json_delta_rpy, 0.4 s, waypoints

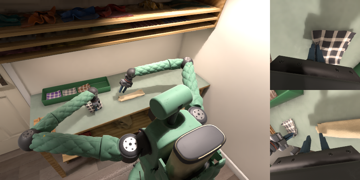R 669 43 100, 1 47 -88, -1 -88 -47, 29. L 632 310 16, 0 0 -100, 100 -1 0, 4. Base. Camera -263 420 1045, 64 -36 -68, -45 -89 4

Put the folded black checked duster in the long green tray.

{"right": {"position": {"x": 0.0, "y": 0.0, "z": 0.1}}, "left": {"position": {"x": 1.4, "y": 0.0, "z": -1.4}, "grip": 0.05}}
